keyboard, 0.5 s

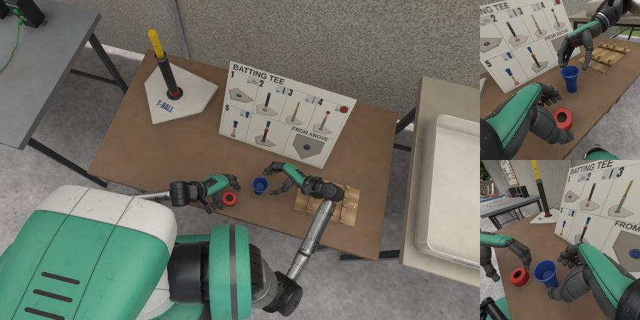R 105 976 266, -70 70 -17, -25 -1 97, 56, tips 15 11 125, 21 82 125, 4 82 125, -13 83 122, -28 85 110. L -35 998 218, 34 91 -25, -59 0 -81, 70, tips 15 -5 124, 21 -90 126, 4 -89 125, -12 -90 122, -27 -90 109. Base. Camera 1057, 0 94 33, 100 0 0

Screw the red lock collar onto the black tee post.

R> x1 L> f17 w2
